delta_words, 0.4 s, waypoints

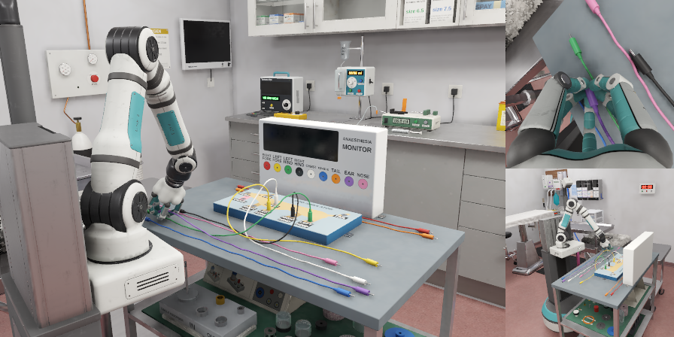R -321 511 1392, -43 81 39, 61 58 -54, 10, tips 0 -14 144, 10 -3 142, 7 9 143, -8 10 143, -13 -4 143. Base. Camera 537, -1 26 97, 100 2 0

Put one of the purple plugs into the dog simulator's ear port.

R right 1 away 1 tipnear 2 tipright 2 close 10t500510494i487504492m492489491r509489492l514504491 B499500500
